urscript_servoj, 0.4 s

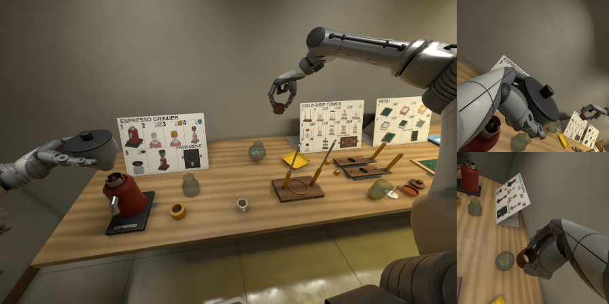R joints 98 76 -84 79 124 -63 -28, 718 -378 353, 0 0 -100, 66 75 0, 35, tips 14 23 134, 26 75 136, 6 74 135, -12 47 60. L joints 7 88 -20 127 32 5 133, 563 279 338, 15 -98 -15, -99 -15 0, 98, tips 9 6 133, 26 -109 135, 7 -107 135, -11 -107 132. Torso joints 659. Base. Head -13 39. Camera 139 -19 609, 76 -17 -63, -22 -98 0
servoj([1.7032, 1.3193, -1.4716, 1.3828, 2.1711, -1.0939, -0.4928]) # right
rq_move(168) # right
set_thumb([0.014, 0.023, 0.134]) # right
set_index([0.026, 0.075, 0.136]) # right
set_middle([0.006, 0.074, 0.135]) # right
set_ring([-0.012, 0.047, 0.060]) # right
servoj([0.1175, 1.5417, -0.3558, 2.2081, 0.5515, 0.0953, 2.3181]) # left
rq_move(15) # left
set_thumb([0.009, 0.006, 0.133]) # left
set_index([0.026, -0.109, 0.135]) # left
set_middle([0.007, -0.107, 0.135]) # left
set_ring([-0.011, -0.107, 0.132]) # left
set_torso([0.659])
set_base([0.000, 0.000, 0.0000])
set_head([-0.2200, 0.6823])

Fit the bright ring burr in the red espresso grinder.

servoj([1.7056, 1.3192, -1.4721, 1.3864, 2.1693, -1.0935, -0.4883]) # right
rq_move(205) # right
set_thumb([0.014, 0.053, 0.125]) # right
set_index([0.023, 0.058, 0.131]) # right
set_middle([0.007, 0.061, 0.130]) # right
set_ring([-0.011, 0.046, 0.060]) # right
servoj([0.1138, 1.5431, -0.3534, 2.2065, 0.5520, 0.0992, 2.3182]) # left
rq_move(51) # left
set_thumb([0.007, -0.038, 0.133]) # left
set_index([0.024, -0.089, 0.138]) # left
set_middle([0.006, -0.088, 0.134]) # left
set_ring([-0.010, -0.101, 0.133]) # left
set_base([-0.007, -0.109, 0.0004])
